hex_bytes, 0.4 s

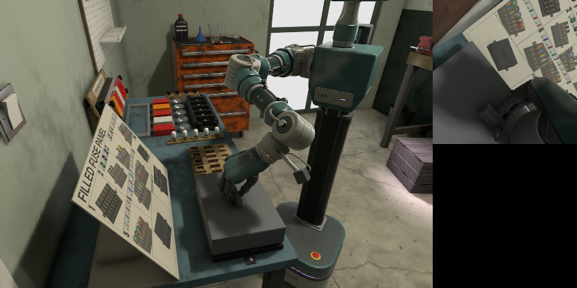R 49 459 531, -11 96 27, -97 -4 -26, 9, tips 16 34 125, 24 58 125, 7 57 126, -10 43 56, -22 42 51. Camera 556, 0 51 86, 100 0 0

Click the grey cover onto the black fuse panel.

81A7F9875800800800FFF8067FC80D7FB80D80A7FA7F37F5800800800800800800
